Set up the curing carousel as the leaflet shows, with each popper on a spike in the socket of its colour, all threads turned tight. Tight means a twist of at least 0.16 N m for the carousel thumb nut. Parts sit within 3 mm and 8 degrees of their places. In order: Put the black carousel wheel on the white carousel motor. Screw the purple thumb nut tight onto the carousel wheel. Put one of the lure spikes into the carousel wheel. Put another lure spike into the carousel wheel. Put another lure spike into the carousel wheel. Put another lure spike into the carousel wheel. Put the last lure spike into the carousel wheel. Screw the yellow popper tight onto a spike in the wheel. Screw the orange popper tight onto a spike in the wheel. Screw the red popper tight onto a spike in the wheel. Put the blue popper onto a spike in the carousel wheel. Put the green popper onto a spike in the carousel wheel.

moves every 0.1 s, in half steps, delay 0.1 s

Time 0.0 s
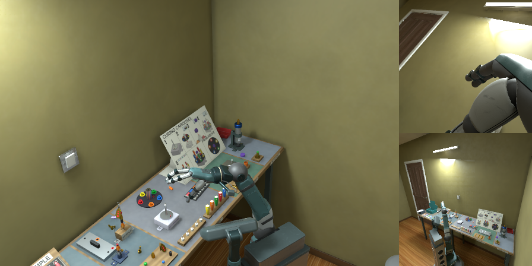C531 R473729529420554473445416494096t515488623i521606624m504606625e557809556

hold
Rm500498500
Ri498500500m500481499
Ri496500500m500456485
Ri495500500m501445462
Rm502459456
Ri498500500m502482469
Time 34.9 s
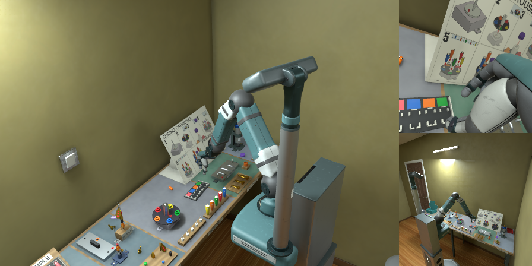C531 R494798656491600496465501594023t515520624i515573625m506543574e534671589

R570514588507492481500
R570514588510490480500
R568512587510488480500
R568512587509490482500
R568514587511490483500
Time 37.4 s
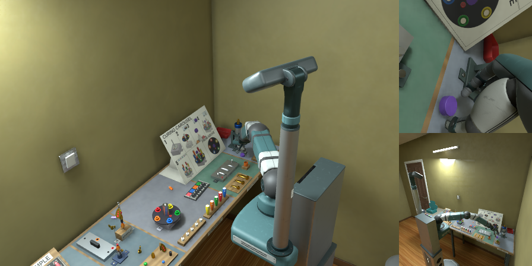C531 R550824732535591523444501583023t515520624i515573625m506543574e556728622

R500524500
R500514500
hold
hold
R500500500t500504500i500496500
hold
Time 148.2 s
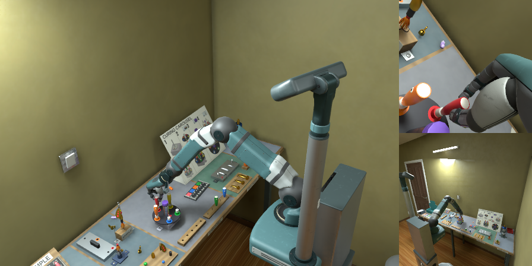C531 R437802605504599511407500537006t515532624i515562625m506543569e516686561

R499500494521472495500
R501502496522472496500
R501502496524472497500
R501502496524472497500
R502502497526474498500
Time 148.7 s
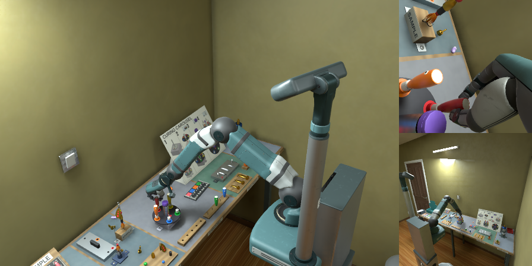C531 R437802604503595532401500510006t515532624i515562625m506543569e516685559

R502500497517482500500
hold
hold
R500502500500500500500
Rt500503499
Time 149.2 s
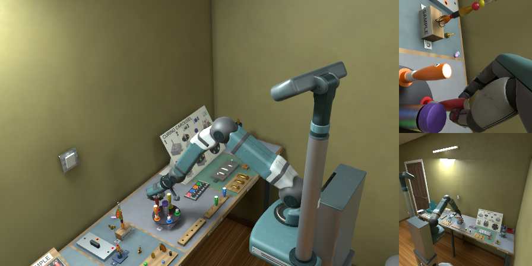C531 R437801604499590544400500497006t515532624i515562625m506543569e516685558

Rt500501500i500499500
R500498500t500499500i500501500
Rt500497500i500503500
R500496500t500495500i500505500
R502482501
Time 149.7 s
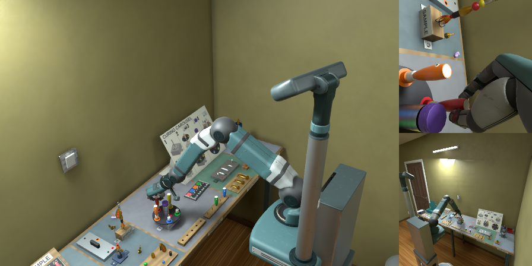C531 R437801604499590544400500497008t515531624i515564626m506543569e516685558

R503462499t500497500m500500502
R509448504t500498500
R519446508500502500500m500499503
R539454517500506500500m500500502
R562470526500510500500m500500502
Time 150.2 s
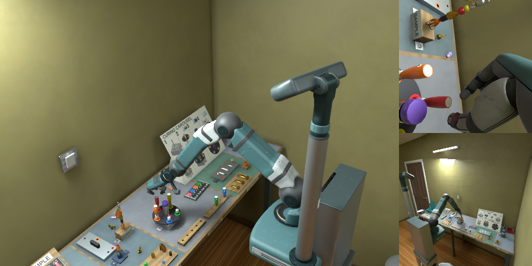C531 R439793604499590544400500497014t515527624i515568626m506543571e521678557

R581486534500514500500m500501502
R591502541500516500500
R597512542498518499500
R599516543498518499500m500500501
R599518543501518498500
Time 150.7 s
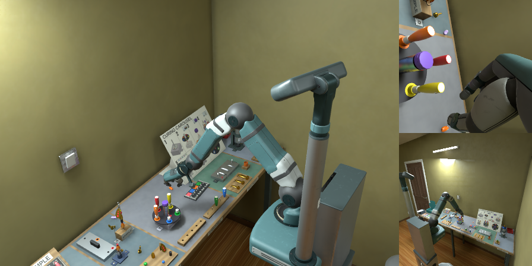C531 R461789613504590544401499511015t515526624i515568626m506543573e531670559

R599520543501518498500
R599520543500520500500
R600518545500522500500
R600518545500522500500
R599520543501522498500
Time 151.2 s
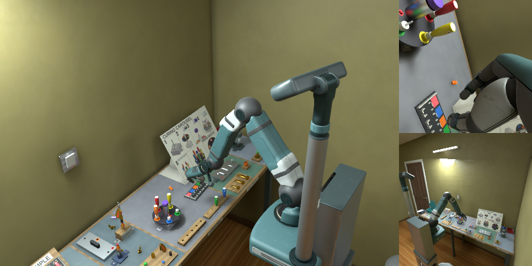C531 R488794624512590542404499529015t515526624i515568626m507543574e539668566

R600526542499522497500
R595534541499522497500
R582544537500518500500
R566554528500516500500
R544560518500510500500
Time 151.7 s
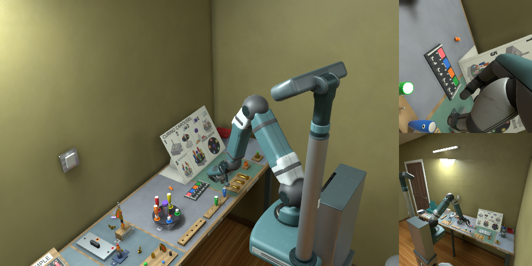C531 R512802634520590538412500547015t515526624i515568626m507543574e546672575

R522558510
R508550506
R503540502
R502522501
R501508498500500500500
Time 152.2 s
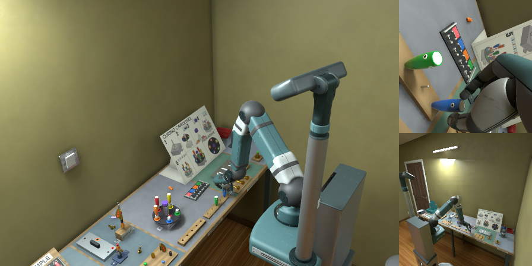C531 R518817637523590537414500551015t515526624i515568626m507543574e544682585

hold
hold
Rt500503500i500495500
Rt500505500i500494500
Ri500494500
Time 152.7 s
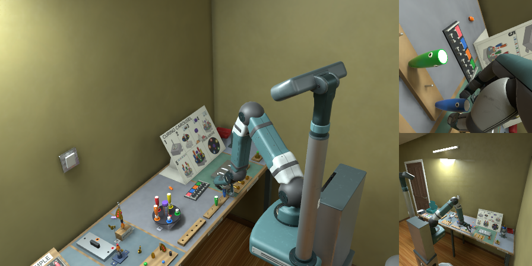C531 R519818637523590537414500551012t515527624i515566626m507543574e544683586

Rt500504500i500494500
Rt500504500i501494500
Rt500501500i500497499
Rt500504499i501494498m500500499
Rt501509497i502491496m500500497
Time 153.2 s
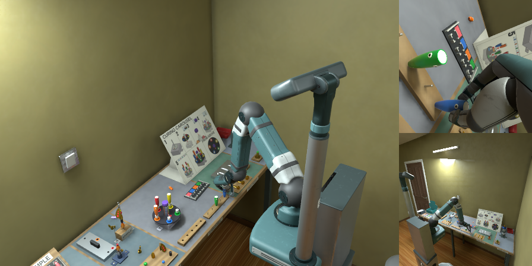C531 R519817637523590537414500551007t515531625i515561626m507543574e544683586

Rt501510497
R500486500t501511497i501490497m500500497
R500466500t501510497m500500497
R497452498m500500497
R490444493500498500500m500500497
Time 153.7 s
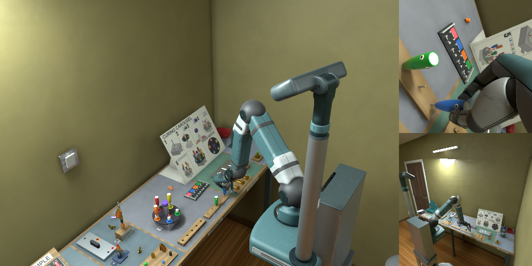C531 R519814637523590537414500551006t515531624i516560625m507544570e545680584

R476440481500492500500
R459438467500488500500t501509498m500500497
R445446453500484500500
R431458445500480500500m500500497
R424468441500478500500
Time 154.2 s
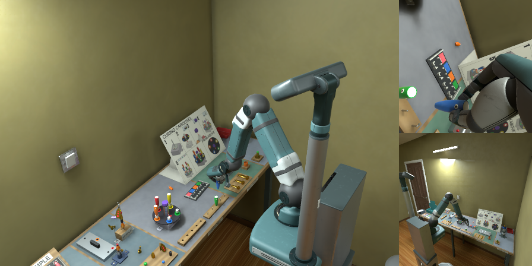C531 R508797628518590540409500542006t515531624i516560625m507544566e546668571

R422474437500478500500
R420476436500476500500t501510497m500501498
R419478435500476500500
R419476435499478502500
R419476435499478502500
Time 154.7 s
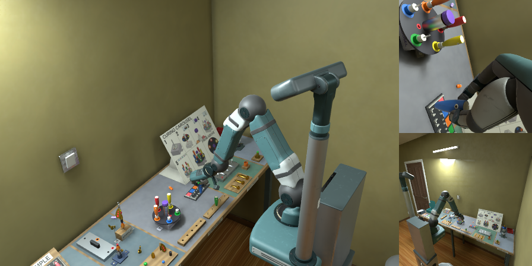C531 R487790612510590543402500521006t515531624i516560626m507545563e541664560

R420476433500478500500
R420478433500478500500
R419480435499480502500
R420486433497480501500
R428498439500482500500
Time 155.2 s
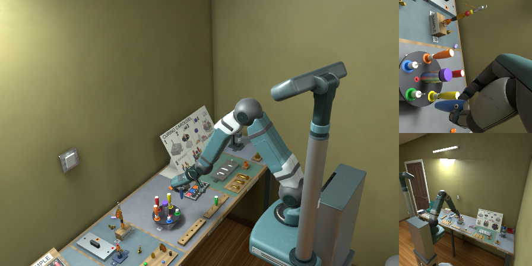C531 R468785597501590544400500503006t515531624i516560626m507545563e537662551

R437512447500484500500
R454530461500490500500
R471544475499494502500
R486544485
R494536491500498500500
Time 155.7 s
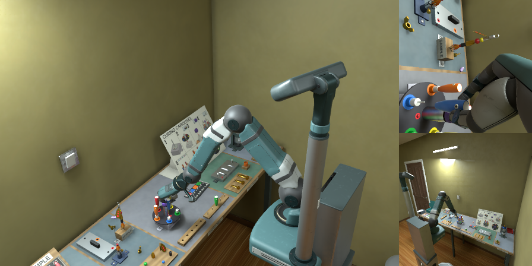C531 R453791585496590543400500490006t515531624i516560626m507545563e528668548

R498522496
hold
hold
hold
R500510500t501509498i501491498
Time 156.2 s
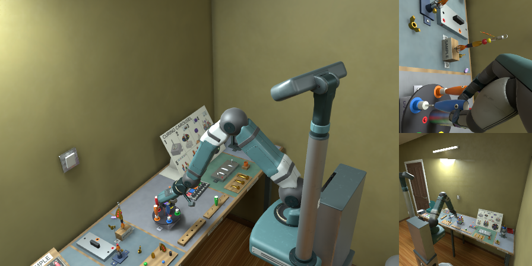C531 R452795584496590544401500490006t515531624i516560626m507545563e524671549

R499520502t501507498i501493498
R498522503496504499500i501493498m500500501
R501520503488512499500t501506499i501494498m500500502
R501516503483520500500t501505499
R499512504477524501500i501495499m500500502
